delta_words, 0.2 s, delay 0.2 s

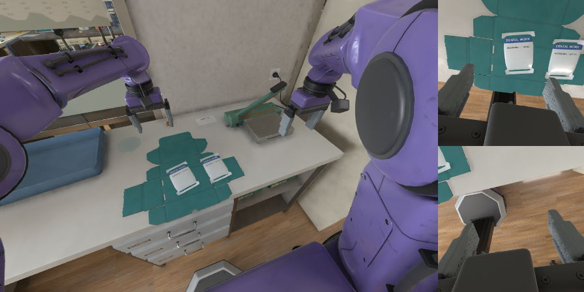R 249 305 369, 0 100 0, 95 0 32, 94. L -221 328 410, 0 100 0, 95 0 32, 94. Base. Camera 598, 0 73 69, 100 0 0

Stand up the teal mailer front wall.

R right 3 near 1 tipaway 0 L right 3 away 1 tipaway 0 B500500524
